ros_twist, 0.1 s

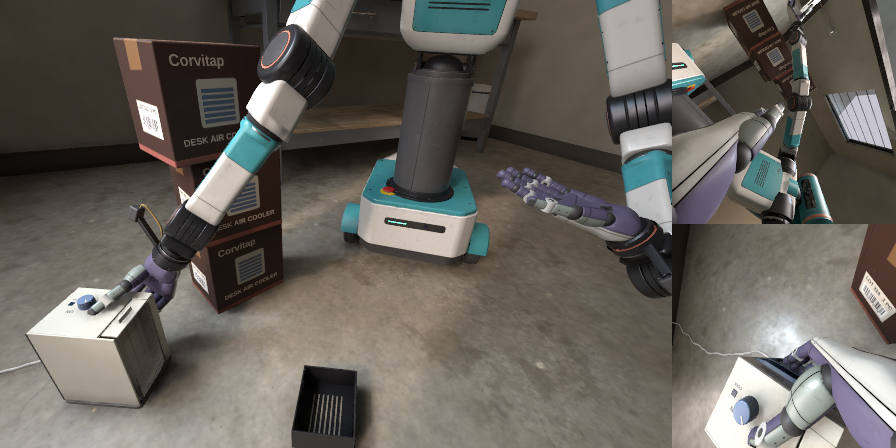R 598 -518 134, 82 -37 -43, -56 -40 -73, 93, tips 21 -10 122, 21 98 121, 4 99 123, -12 94 120, -29 97 101. L 419 188 457, 4 -35 94, 33 89 32, 27, tips 56 -104 74, 27 -141 92, 5 -150 97, -17 -142 92, -40 -121 80. Camera 919 -44 575, -85 -19 -49, -24 97 5

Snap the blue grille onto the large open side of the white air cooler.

right_twist: {linear: {x: 0.000, y: 0.000, z: 0.000}, angular: {x: 0.00, y: 0.00, z: 0.00}}
right_gripper: {position: 0.078}
right_thumb: {thumb_x: -0.025, thumb_y: 0.005, thumb_z: -0.009}
right_index: {index_x: 0.000, index_y: 0.000, index_z: 0.000}
right_middle: {middle_x: 0.000, middle_y: 0.000, middle_z: 0.000}
right_ring: {ring_x: -0.003, ring_y: 0.038, ring_z: -0.005}
right_little: {little_x: 0.000, little_y: 0.000, little_z: 0.000}
left_twist: {linear: {x: 0.000, y: 0.000, z: 0.000}, angular: {x: 0.00, y: 0.00, z: 0.00}}
left_gripper: {position: 0.027}
left_thumb: {thumb_x: 0.000, thumb_y: 0.000, thumb_z: 0.000}
left_index: {index_x: 0.000, index_y: 0.000, index_z: 0.000}
left_middle: {middle_x: 0.000, middle_y: 0.000, middle_z: 0.000}
left_ring: {ring_x: 0.000, ring_y: 0.000, ring_z: 0.000}
left_little: {little_x: 0.000, little_y: 0.000, little_z: 0.000}
